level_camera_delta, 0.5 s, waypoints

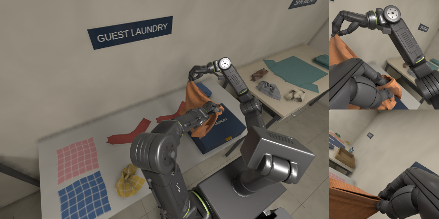R 182 569 705, -50 86 -4, -86 -50 -7, 0, tips 14 37 104, 19 45 106, 3 37 105, -11 38 102, -24 40 91. L 301 570 475, 86 50 7, 8 0 -100, 0, tips 15 -40 103, 20 -49 107, 2 -41 105, -10 -38 103, -23 -40 91. Base. Camera 1116, 4 77 64, 100 -5 0

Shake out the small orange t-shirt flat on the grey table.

R496500506500500500500t506540469i496471483m502488492r500500500l500500500 L507501488500497500500t505463471i493534481m503513492r500500500l500500500 B500500500
